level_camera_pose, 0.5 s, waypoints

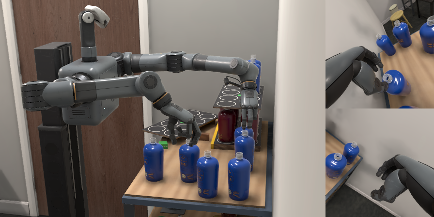R 50 520 1339, 0 100 0, 98 0 -21, 40, tips 17 18 124, 26 75 125, 6 75 124, -13 40 67. L 316 588 1685, -1 100 0, 5 0 100, 40, tips 17 -19 123, 26 -75 125, 6 -75 124, -13 -40 67. Base. Camera 803, -1 29 96, 100 3 0
R513630585500600500598500479040t500500500i500500500m500500500r500500500 L579647671499600500505500600040t500500500i500500500m500500500r500500500 B500500500

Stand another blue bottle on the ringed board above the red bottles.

Rr500500501 L579657671500600500505500600030t500494500i500506500m500506500r500500499
